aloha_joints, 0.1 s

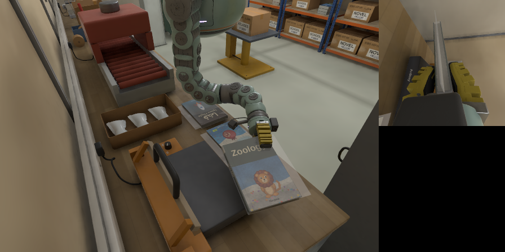R joints -87 -1 1 26 -75 -25 -14, 491 303 150, 95 25 -18, 17 5 98, 20. Torso joints 725. Camera 983 256 630, -72 -27 -64, -30 95 -7
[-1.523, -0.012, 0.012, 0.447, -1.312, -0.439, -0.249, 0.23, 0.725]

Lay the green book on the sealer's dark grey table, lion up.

[-1.431, -0.066, 0.028, 0.486, -1.253, -0.413, -0.267, 0.04, 0.725]
